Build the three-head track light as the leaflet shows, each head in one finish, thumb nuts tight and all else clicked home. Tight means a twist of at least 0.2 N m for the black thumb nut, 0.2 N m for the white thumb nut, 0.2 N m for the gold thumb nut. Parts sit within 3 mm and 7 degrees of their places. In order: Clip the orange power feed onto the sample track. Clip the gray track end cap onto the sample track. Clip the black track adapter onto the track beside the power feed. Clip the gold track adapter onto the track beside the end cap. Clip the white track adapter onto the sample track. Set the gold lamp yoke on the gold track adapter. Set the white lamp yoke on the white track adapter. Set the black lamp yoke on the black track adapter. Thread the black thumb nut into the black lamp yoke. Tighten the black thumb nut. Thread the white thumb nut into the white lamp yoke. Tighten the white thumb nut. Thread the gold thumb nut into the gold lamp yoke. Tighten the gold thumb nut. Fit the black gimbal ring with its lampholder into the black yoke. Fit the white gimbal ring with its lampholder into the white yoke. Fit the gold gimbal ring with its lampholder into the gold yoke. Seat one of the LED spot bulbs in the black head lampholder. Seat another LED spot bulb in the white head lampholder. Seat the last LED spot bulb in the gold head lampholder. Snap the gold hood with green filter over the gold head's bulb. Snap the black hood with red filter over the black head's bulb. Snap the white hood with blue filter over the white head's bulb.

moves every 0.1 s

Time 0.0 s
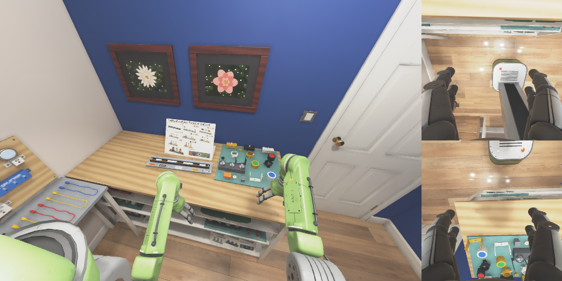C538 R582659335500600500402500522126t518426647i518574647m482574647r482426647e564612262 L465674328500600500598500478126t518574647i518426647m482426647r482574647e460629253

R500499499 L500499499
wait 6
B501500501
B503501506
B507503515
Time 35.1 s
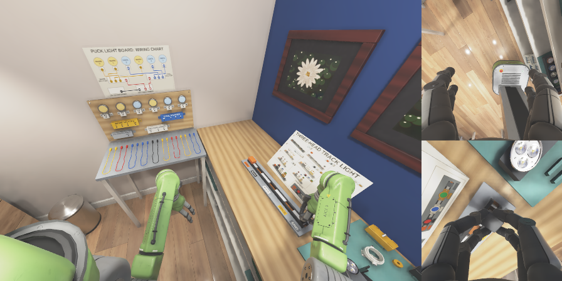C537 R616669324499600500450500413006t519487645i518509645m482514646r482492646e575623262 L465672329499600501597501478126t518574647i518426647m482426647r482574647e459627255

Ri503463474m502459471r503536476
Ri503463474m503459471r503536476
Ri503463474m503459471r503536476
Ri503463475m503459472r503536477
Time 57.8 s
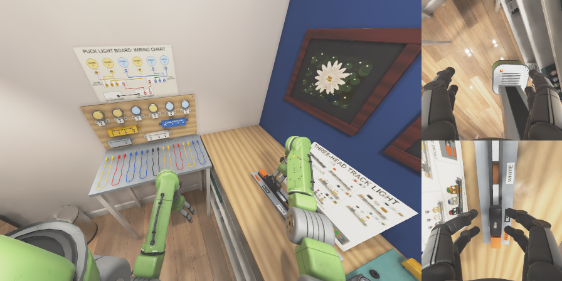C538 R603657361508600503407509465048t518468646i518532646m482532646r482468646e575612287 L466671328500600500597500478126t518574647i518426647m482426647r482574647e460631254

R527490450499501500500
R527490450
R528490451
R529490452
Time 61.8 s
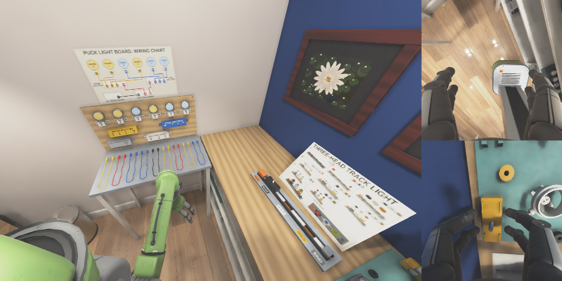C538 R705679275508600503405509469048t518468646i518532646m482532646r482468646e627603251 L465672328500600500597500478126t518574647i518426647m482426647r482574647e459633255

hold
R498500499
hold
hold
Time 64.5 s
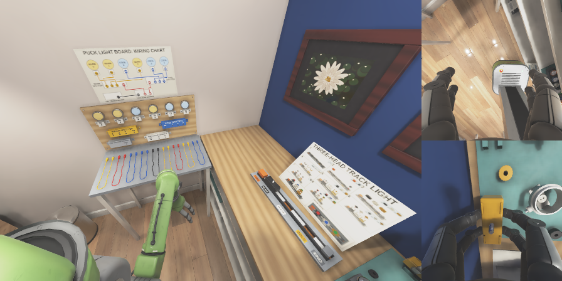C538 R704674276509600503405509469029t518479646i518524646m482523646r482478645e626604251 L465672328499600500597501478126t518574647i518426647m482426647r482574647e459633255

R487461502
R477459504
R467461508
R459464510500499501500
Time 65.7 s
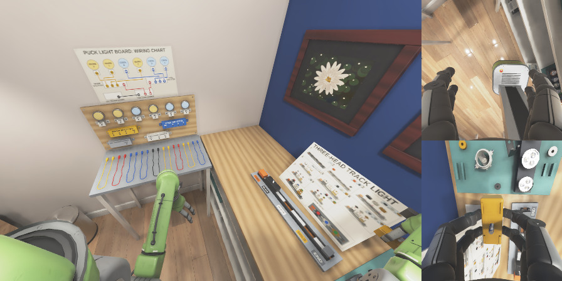C538 R660639291509600503406510466029t518479646i518524646m482523646r482478645e595605252 L465672328499600500597501478126t518574647i518426647m482426647r482574647e460633255

R456521519499499501500
R455527521
R456528521499499501500
R457529521500499501500
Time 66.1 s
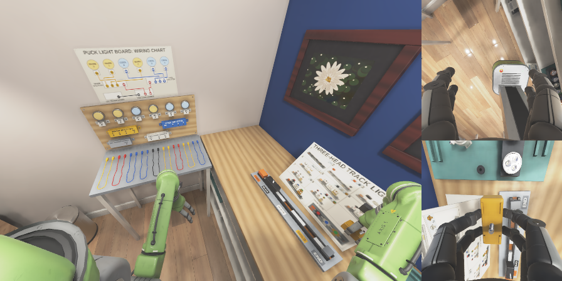C538 R642650299509600502407509465029t518479646i518524646m482523646r482478645e583614251 L465672328500600500597501478126t518574647i518426647m482426647r482574647e460633255

R458528522
R460528522500499501500e481518499
R463527521e484515500
R468526518500499501500
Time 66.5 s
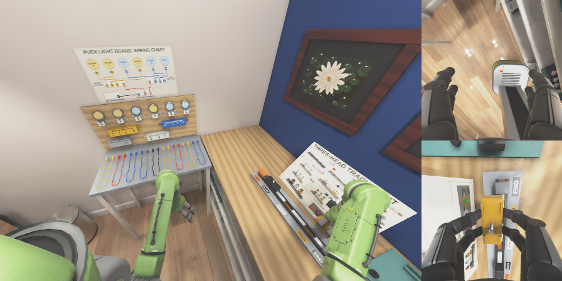C538 R626661309509600502407509464029t518479646i518524646m482523646r482478645e575622251 L466671328500600500597500478126t518574647i518426647m482426647r482574647e460632255

R476524514
R484521509
R491517505
R496509502
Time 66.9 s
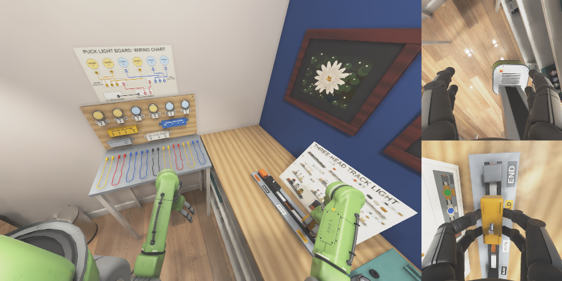C538 R620670313508600502407508464029t518479646i518524646m482523646r482478645e572627251 L465671328500600500597500478126t518574647i518426647m482426647r482574647e460632255

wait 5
R500499499
hold
hold
hold
R501502498501500500500
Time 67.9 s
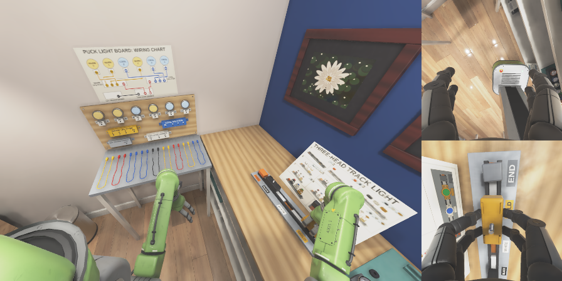C538 R620670313508600502407508464029t518479646i518524646m482523646r482478645e572627251 L465671328500600500597500478126t518574647i518426647m482426647r482574647e460632255

R502504498
R501507498501500500500
R500508499
R499510499
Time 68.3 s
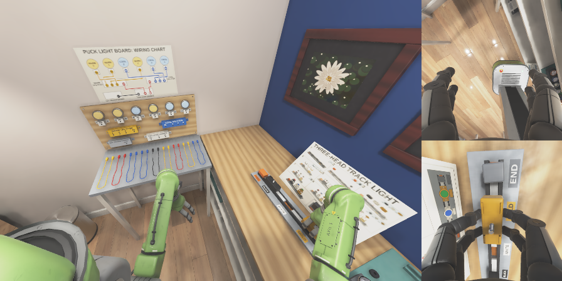C538 R621673312508600503407508464029t518479646i518524646m482523646r482478645e572629250 L465671328500600500597500478126t518574647i518426647m482426647r482574647e460632255

R499510499
R500511499t500531485m500455473
R500515499
R501518499
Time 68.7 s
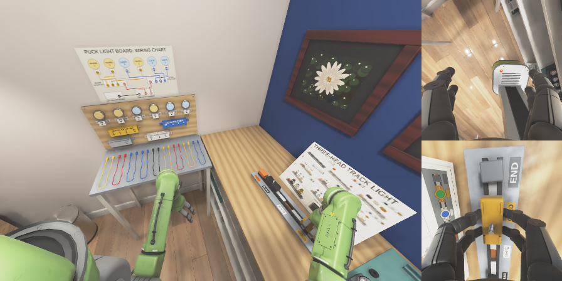C538 R621675313509600504407509464029t518479645i518524646m482523645r482478645e573630251 L466671329500600500597500478126t518574647i518426647m482426647r482574647e461632256

R501520499t500532483m500455474
R500518498
R500517499
R501511499
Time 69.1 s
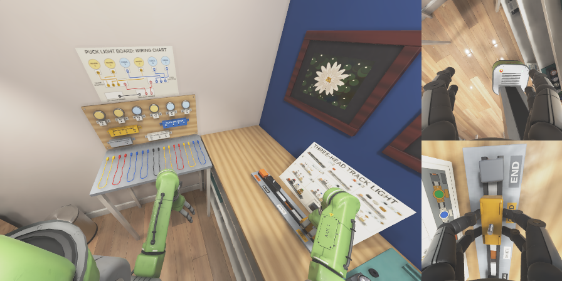C538 R622676314509600504407510464029t518478645i518523645m482523645r482478645e573631251 L466671329500600500597500478126t518574647i518426647m482426647r482574647e462632256

R501504499
R501500499
R500497499
R500496499
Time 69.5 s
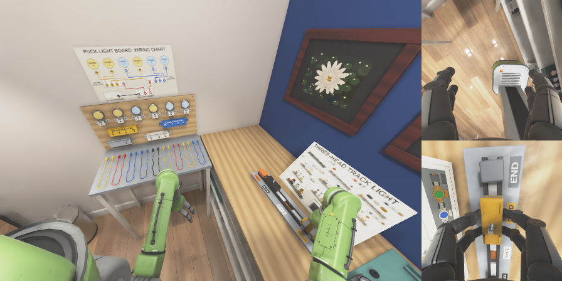C538 R620675312507600503407508464029t518479645i518523645m482523645r482478645e572630250 L466671328500600500597500478126t518574647i518426647m482426647r482574647e460632255

hold
hold
R500499499t500517493i500474490m500475490r500524490
R500500499t501500500i500499500m500499500r500501500
Rt500499500i500501500m500501500r500499500
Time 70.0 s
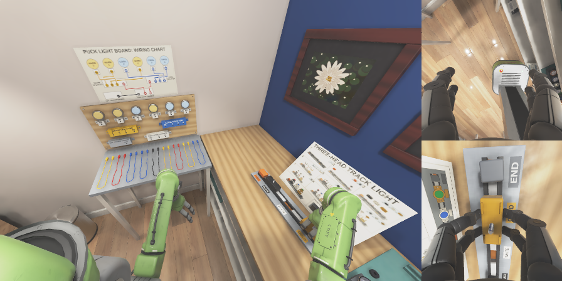C538 R620675312508600503407508464031t519478646i518524646m482524646r482477646e572630250 L466671328500600500597500478126t518574647i518426647m482426647r482574647e460632255

R500501499t500499500i500501500m500501500r500499500
Rt500499500i500501500m500501500r500499500
R500498499t500498500i500501500m500501500r500498500
R500485499t500497500i500502500m500502500r500497500
R500470499i500502500m500502500r500498500
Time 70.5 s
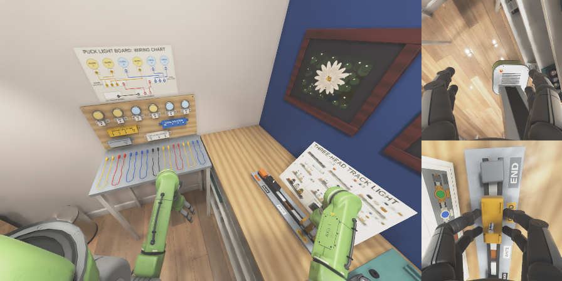C538 R620673312508600503407509464037t519474646i518528646m482527646r482474646e571629250 L465671328500600500597500478126t518574647i518426647m482426647r482574647e460632255

R499463499
R499466499t500499500r500498500
R499479499t500498500m500501500
Ri500501500r500498500
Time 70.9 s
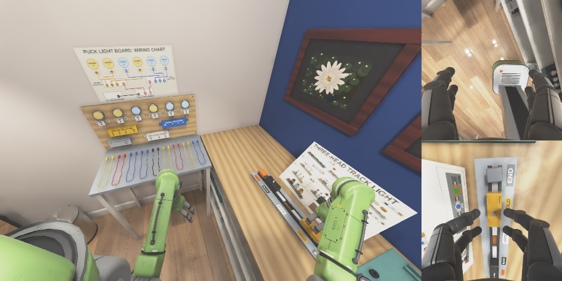C538 R621660312508600504407509464041t519472646i518529646m482528646r482472646e573623251 L466671328500600500597500478126t518574647i518426647m482426647r482574647e460632255

Rt500498501m500501501
Rr500499501
hold
hold
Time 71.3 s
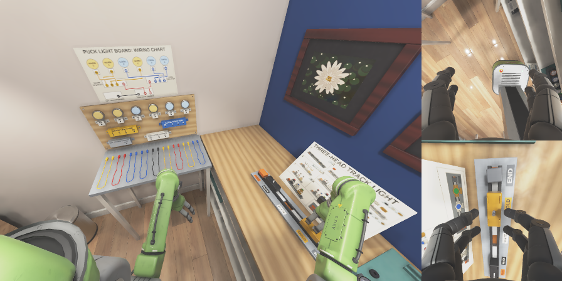C538 R620660312508600503407509464043t519470647i518530646m482530647r482470647e573623251 L465671328500600500597500478126t518574647i518426647m482426647r482574647e460632255

B498499500
B490494500
B478488501
B467481501
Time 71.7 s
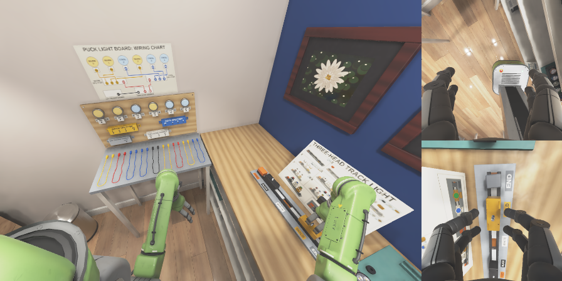C538 R621661311508600502407509464043t519470647i518530646m482530647r482470647e573623250 L466672327500600499597500478126t518574647i518426647m482426647r482574647e460632253

B458476501
B450472501
B445470501
B443468501
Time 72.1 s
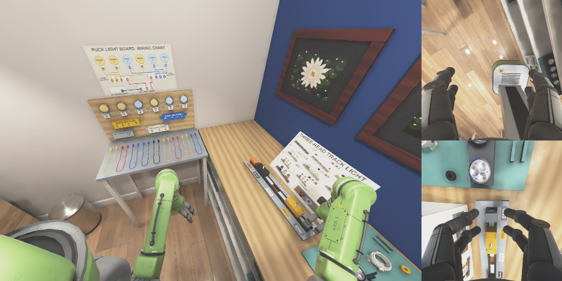C538 R620660312508600503407509464043t519470647i518530646m482530647r482470647e571623255 L465671328500600500597500478126t518574647i518426647m482426647r482574647e459632258

B444468501
B446470501
B452473501
B459477500
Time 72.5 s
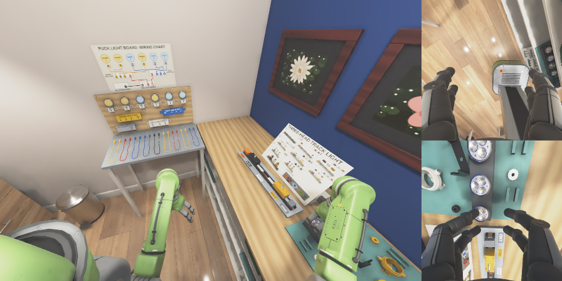C538 R620660313508600503407509464043t519470647i518530646m482530647r482470647e572623255 L465671329500600500597501478126t518574647i518426647m482426647r482574647e459632259

B468482500
B479488500
B491495501
hold
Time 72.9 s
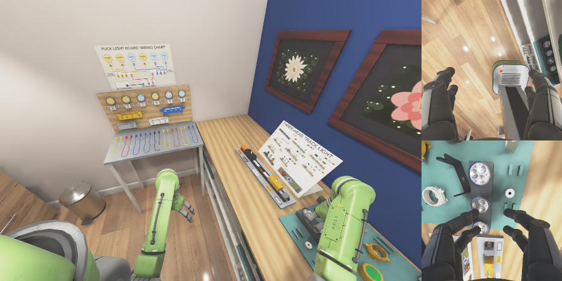C537 R620660314508600504407509464043t519470647i518530646m482530647r482470647e572623254 L465671330499600501597501478126t518574647i518426647m482426647r482574647e459632257

hold
hold
hold
hold
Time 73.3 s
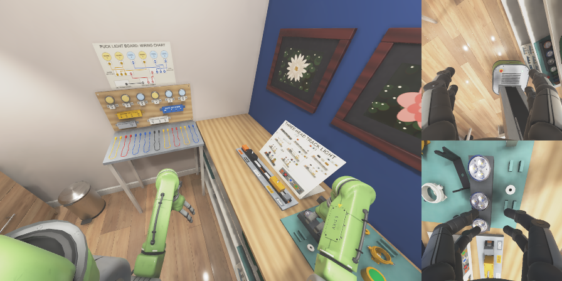C538 R621660312508600503407509464043t519470647i518530646m482530647r482470647e573623251 L466671328500600500597500478126t518574647i518426647m482426647r482574647e460632254

R509499492t500502500i500499501m500498500r500502500
R517500490t500504499i500497500m500495499r500505499
R526500486t500507498i500491498m500490497r500510497
R532501483500501500500t499500500i500499500m500501500r500499500
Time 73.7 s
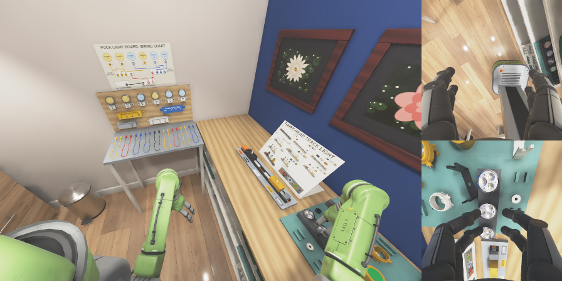C538 R629661308508600503407508464033t519475646i518525645m482523645r482477645e575623251 L466671329500600500597500478126t518574647i518426647m482426647r482574647e460632255

R540500478t500498501m500503501r500497501
R544500474500501499500
R546499473500501499500
R546500473500501499500m500501500r500499500
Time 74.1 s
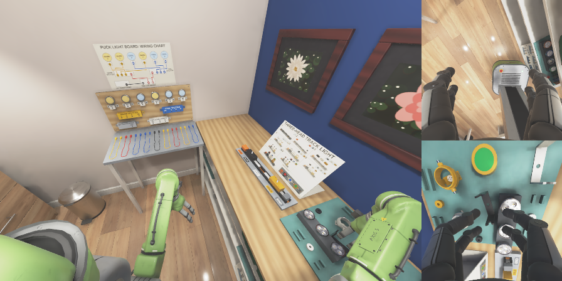C538 R647661298507600503407508465039t519472647i518527647m482527647r482473647e583621251 L465671328500600500597500478126t518574647i518426647m482426647r482574647e460632255

R546500474500502499500
R546500475
R546499474
R545500474500501499500
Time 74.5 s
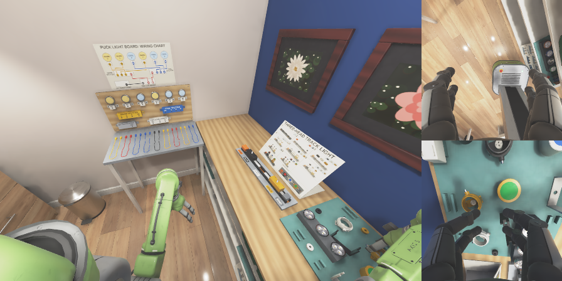C538 R667662287507600503406508467039t519472647i518527647m482528647r482472647e595619250 L465671328500600500597500478126t518574647i518426647m482426647r482574647e460632255

R546500474501502498500
R546499474
R546499474500502499500
R545499474
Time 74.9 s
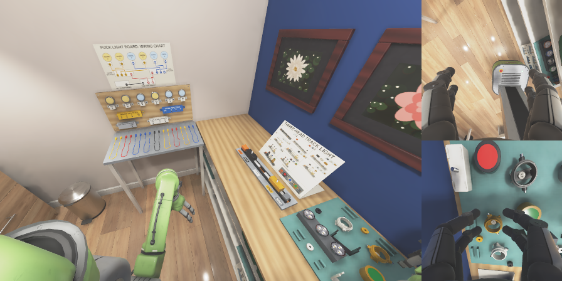C538 R687662277507600503405508469039t519472647i518528647m482528647r482472647e609613249 L465671328500600500597500478126t518574647i518426647m482426647r482574647e460632255

R544499475500501498500 L499500500
R541500477
R536500480500501498500
R530501483
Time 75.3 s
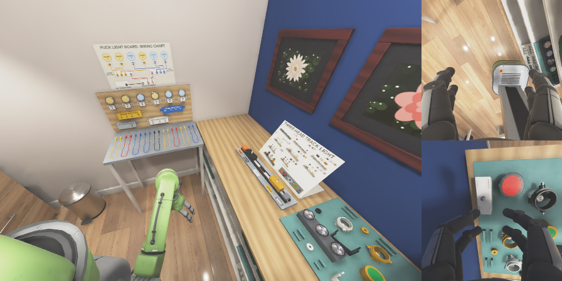C538 R703663267508600503405508470039t519472647i518528647m482528647r482472647e622605246 L465671329500600500597500478126t518574647i518426647m482426647r482574647e459632255

R522502487
R515502491
R507501495501501499500
hold
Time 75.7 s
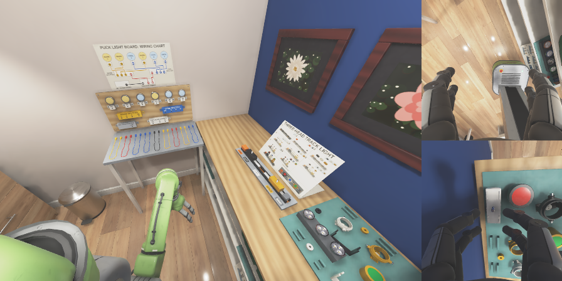C538 R709664264508600503405509471039t519472647i518528647m482528647r482472647e628599245 L465671329500600500597500478126t518574647i518426647m482426647r482574647e459632255

R499499500500500499500
hold
R498500500
R498505502
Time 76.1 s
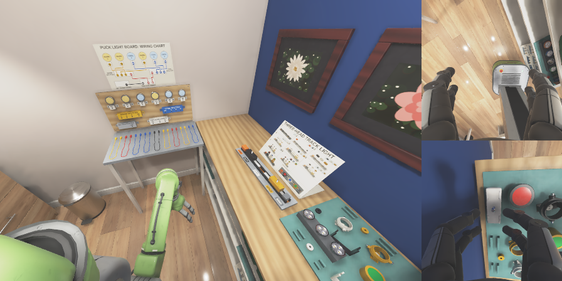C538 R709664264509600503405510471039t519472647i518528647m482528647r482472647e628600245 L465671329500600500597500478126t518574647i518426647m482426647r482574647e460632255

R498511504499500499500
R498516503
R499519501
R499521499
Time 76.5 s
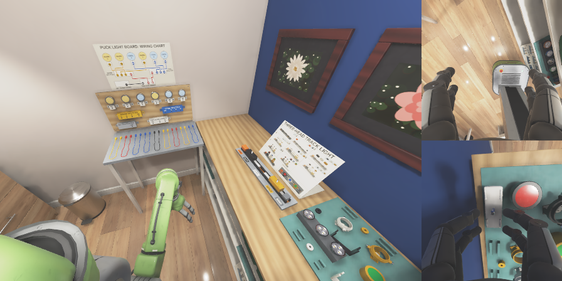C538 R709672265510600502405510471039t519472647i518528647m482528647r482472647e628602246 L465671329500600500597500478126t518574647i518426647m482426647r482574647e460632255

R499522499
R499517499
R499508499
R498502499
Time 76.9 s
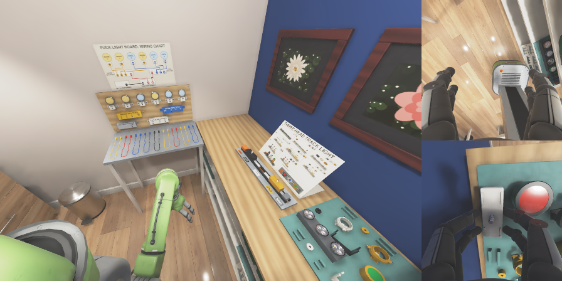C538 R709679265510600502405510471039t519472647i518528647m482528647r482472647e629603246 L465671329500600500597500478126t518574647i518426647m482426647r482574647e459632255

hold
hold
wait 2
R498499500
hold
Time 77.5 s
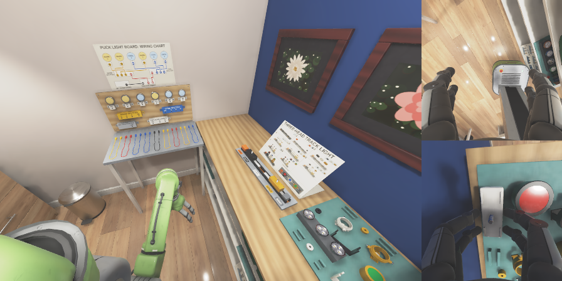C538 R709679265510599502405510471039t519472647i518528647m482528647r482472647e629603246 L465671329500600500597500478126t518574647i518426647m482426647r482574647e460632255

R498498499
hold
hold
Rt500503500i500497500m500497500r500503500
Rt500505500i500495500m500495500r500505500
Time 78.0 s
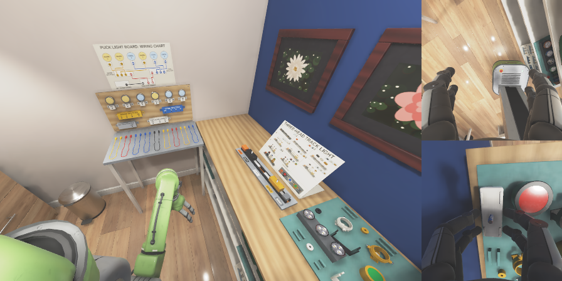C538 R709678265510599502405510471038t519473647i518527647m482528647r482472647e629603246 L465671329500600500597500478126t518574647i518426647m482426647r482574647e460632255

Rt500505500i500495500r500505500
Ri500499500m500495500r500505500
Rt500507497i500490497m500491497r500509497
Rt500520492i500471489m500472489r500528489
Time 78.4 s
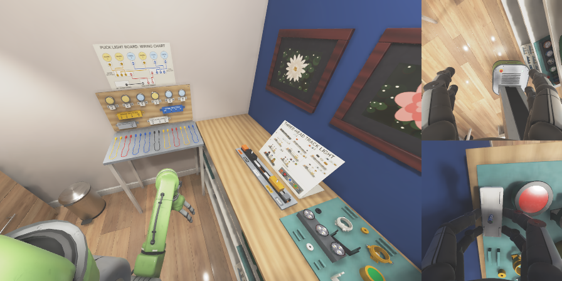C538 R709678265510599502405510471032t519477646i518525646m482524647r482477646e629603246 L465671329500600500597500478126t518574647i518426647m482426647r482574647e460632255

Rt500531484i500456476m500457476r500542476
Rt500534482i500453472m500454472r500545473
Rt500533483
hold
hold
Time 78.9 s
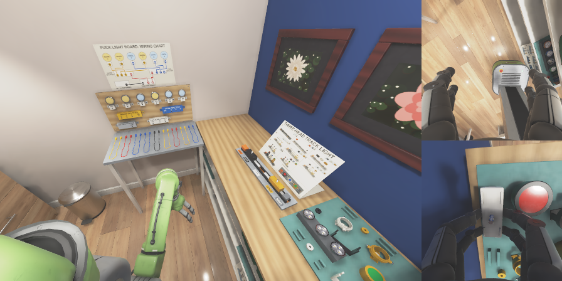C538 R709678265510600502405510471029t519479646i518524646m482523646r482478645e628603246 L465671329500600500597500478126t518574647i518426647m482426647r482574647e460632255

R498489500
R498478500
R497468502
R494465505
